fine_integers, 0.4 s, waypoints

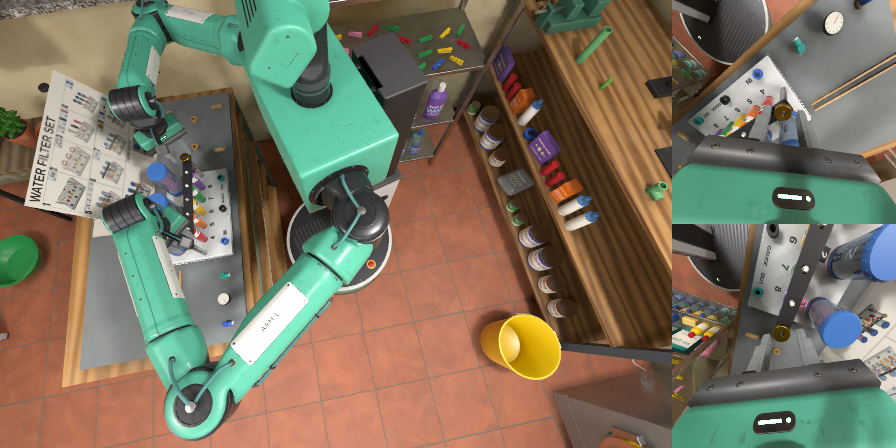R 408 -223 1077, 0 1 -100, 97 25 0, 37. L 474 43 1078, 0 0 -100, 87 49 0, 37. Base. Camera 190 402 1836, -12 -29 -95, -90 43 -1
40840,-22326,107694,-19170,-24844,-67,3692,47430,4265,107803,-15882,-27072,2,3693,0,0,0

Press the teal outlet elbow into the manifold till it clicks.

47469,-24943,111778,-20539,-23769,-27,3692,46001,8669,107687,-10163,-29698,-16,3393,5,19,2
